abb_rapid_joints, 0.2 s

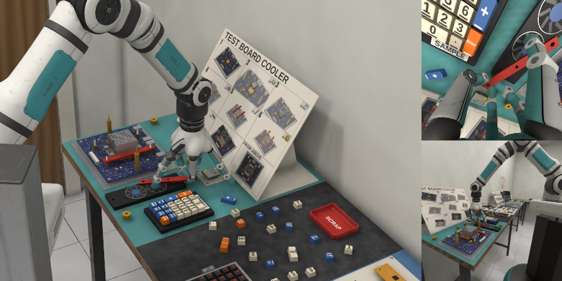R joints 41 40 102 0 39 -50, 465 -352 26, -1 0 -100, 99 16 -1, 11, tips 0 -15 146, 89 -29 145, 7 11 145, -7 11 145, -100 -32 140. Torso joints 708. Base. Camera -953 -409 1085, 83 1 -56, 3 -100 4
MoveAbsJ [41.0,39.8,101.9,-0.1,38.6,-50.2], vmax, fine, tool0;
g_MoveTo 11.2;
Set_thumb [0.0,-14.7,145.9];
Set_index [89.4,-28.8,145.3];
Set_middle [7.3,11.0,145.1];
Set_ring [-6.8,11.1,144.9];
Set_little [-100.0,-32.4,140.0];
Set_torso [708.0];
Set_base [0.0,0.0,0.0];

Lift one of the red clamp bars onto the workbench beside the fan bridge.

MoveAbsJ [41.0,40.4,101.8,-0.1,38.1,-50.2], vmax, fine, tool0;
g_MoveTo 0.0;
Set_thumb [0.0,8.1,130.4];
Set_index [89.1,-28.6,145.4];
Set_middle [2.3,-7.1,134.1];
Set_ring [-2.9,-6.7,134.2];
Set_little [-99.8,-32.3,140.4];
Set_base [0.1,0.0,0.0];
